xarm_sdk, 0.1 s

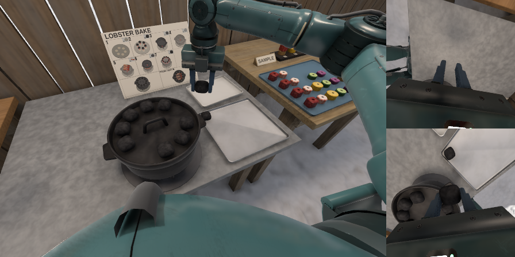R 517 -152 228, 0 0 -100, -39 -92 0, 43. L 413 388 208, 1 0 -100, 98 18 1, 24. Base. Camera 105 -19 525, 64 -16 -75, -25 -97 0
right.set_servo_cartesian([517.0, -152.4, 227.8, 179.9, -0.1, -23.2])
right.set_gripper_position(329)
left.set_servo_cartesian([412.6, 387.6, 207.9, 179.6, 0.1, 100.3])
left.set_gripper_position(185)
base.move(0.0, 0.0, 0.0)

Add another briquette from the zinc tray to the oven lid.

right.set_servo_cartesian([484.1, -107.4, 233.8, 179.9, -0.1, -23.7])
right.set_gripper_position(252)
left.set_servo_cartesian([412.6, 387.7, 207.9, 179.6, 0.2, 100.3])
base.move(0.0, -0.1, 0.0)
